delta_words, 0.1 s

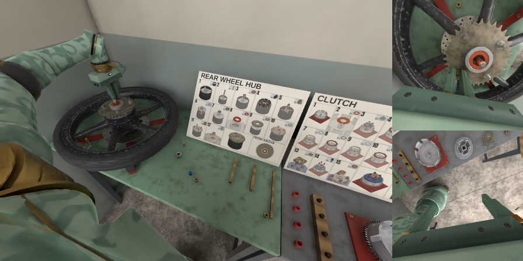R 522 189 -166, 0 100 1, 82 1 -57, 110. L -366 362 583, -1 100 0, -43 0 -90, 12. Base. Head 35 45. Camera 530, 0 71 71, 100 0 0

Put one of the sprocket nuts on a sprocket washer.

R right 0 L right 0 tipnear 1 open 10 B500500500 E499500
